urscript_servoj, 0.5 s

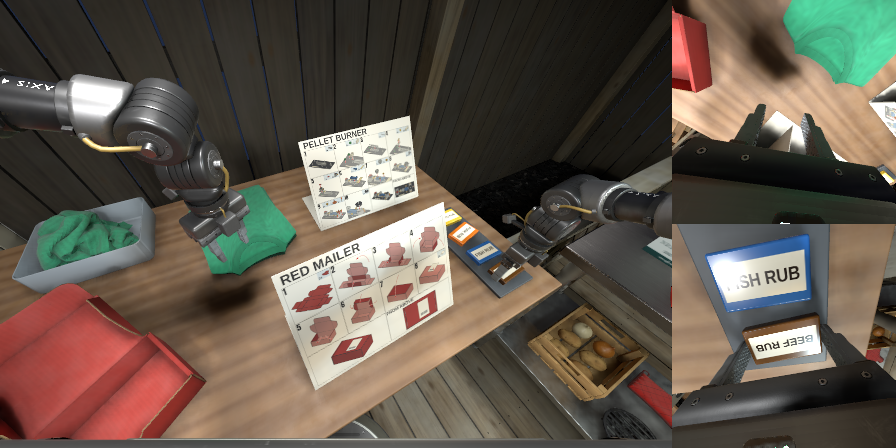R joints 90 51 -124 74 -57 8 85, 530 -507 28, 0 0 -100, 51 -86 0, 94. L joints 115 32 -114 121 -70 12 52, 459 224 230, 1 0 -100, 82 -57 1, 50. Torso joints 849. Base. Head 0 48. Camera 129 0 663, 67 0 -74, 0 -100 0
servoj([1.5624, 0.8879, -2.1627, 1.2966, -0.9876, 0.1477, 1.4866]) # right
rq_move(36) # right
servoj([2.0054, 0.5663, -1.9953, 2.1125, -1.2253, 0.2131, 0.8995]) # left
rq_move(139) # left
set_torso([0.849])
set_base([0.000, 0.000, 0.0000])
set_head([0.0001, 0.8309])

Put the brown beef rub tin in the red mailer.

servoj([1.7007, 0.9238, -2.1856, 1.3884, -1.0782, 0.1649, 1.5136]) # right
rq_move(55) # right
servoj([2.0046, 0.5686, -1.9957, 2.1158, -1.2245, 0.2103, 0.9004]) # left
set_base([0.000, 0.000, -0.0001])
